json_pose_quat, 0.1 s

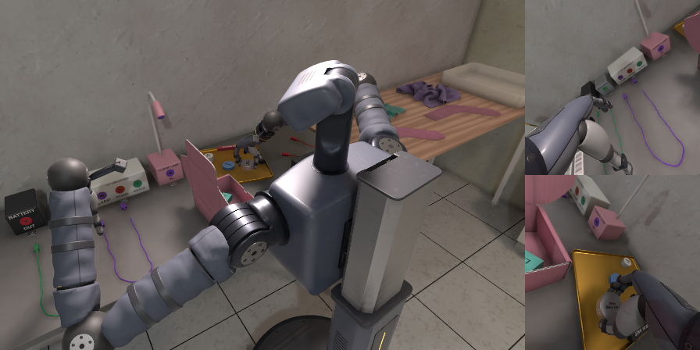R 563 -113 856, 0 0 -100, 89 46 0, 46, tips 15 14 125, 24 75 125, 6 76 125, -10 40 58, -21 40 53. L 414 448 1004, 0 0 -100, -100 0 0, 96, tips 15 12 123, 23 -106 124, 6 -106 125, -10 -40 66, -21 -39 60. Base. Camera -367 470 1588, 66 -47 -58, -59 -81 -2
{"right": {"position": [0.563, -0.113, 0.856], "rotation": [0.001, -0.518, -0.855, 0.000], "gripper": 0.046, "thumb": [0.015, 0.014, 0.125], "index": [0.024, 0.075, 0.125], "middle": [0.006, 0.076, 0.125], "ring": [-0.010, 0.040, 0.058], "little": [-0.021, 0.040, 0.053]}, "left": {"position": [0.414, 0.448, 1.004], "rotation": [0.000, 0.707, -0.707, 0.000], "gripper": 0.096, "thumb": [0.015, 0.012, 0.123], "index": [0.023, -0.106, 0.124], "middle": [0.006, -0.106, 0.125], "ring": [-0.010, -0.040, 0.066], "little": [-0.021, -0.039, 0.060]}, "base": [0.000, 0.000, 0.000]}

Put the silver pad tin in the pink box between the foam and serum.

{"right": {"position": [0.562, -0.112, 0.858], "rotation": [0.001, -0.505, -0.863, 0.000], "gripper": 0.031, "thumb": [0.016, 0.033, 0.122], "index": [0.023, 0.065, 0.124], "middle": [0.006, 0.066, 0.123], "ring": [-0.010, 0.041, 0.057], "little": [-0.021, 0.040, 0.052]}, "left": {"little": [-0.022, -0.039, 0.059]}}
